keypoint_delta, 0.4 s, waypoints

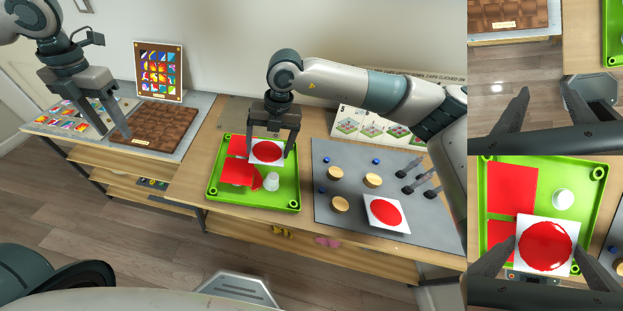R 108 436 386, 0 100 -1, 98 0 -18, 107. L -318 326 359, 0 100 0, 99 0 -17, 60. Base. Camera 584, 0 76 64, 100 0 0

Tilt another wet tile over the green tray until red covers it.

R551514526420430448386516442 L500500500501500500501500500 B500500500
